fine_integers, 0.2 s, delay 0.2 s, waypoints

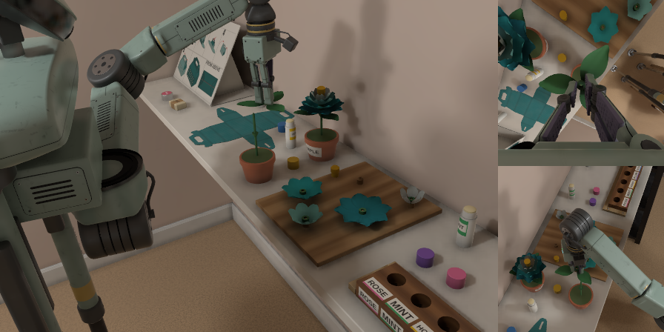R 596 316 232, 1 -1 -100, -72 -69 0, 14. Camera 316 -689 633, 19 85 -49, 96 -26 -9
59555,31633,23236,28879,-12350,185,1352

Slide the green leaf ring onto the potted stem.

57007,33401,22941,28818,-12353,40,945
